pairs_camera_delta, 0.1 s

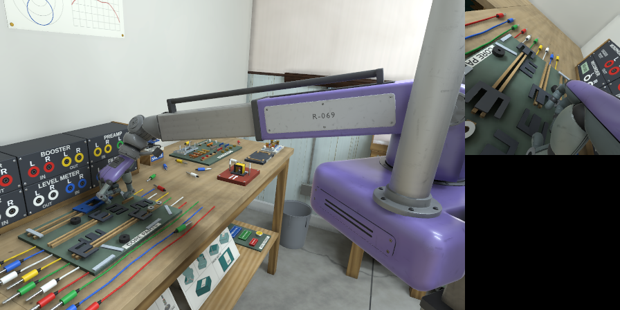R -340 137 886, -6 94 32, -58 23 -78, 22, tips 16 19 106, 16 77 105, 6 36 87, -9 32 78, -18 32 70. Base. Camera 466, 5 -95 -32

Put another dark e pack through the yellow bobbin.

position x=+0 y=+6 z=+2 rotation rx=-0.1 ry=-2.7 rz=-1.6 grip=-1 thumb thumb_x=+0 thumb_y=+1 thumb_z=+0 index index_x=+0 index_y=+0 index_z=+0 middle middle_x=-1 middle_y=+0 middle_z=+0 ring ring_x=+0 ring_y=+0 ring_z=-1 little little_x=+0 little_y=+0 little_z=+0 | base forward=+0 left=+0 turn_left=+0.0
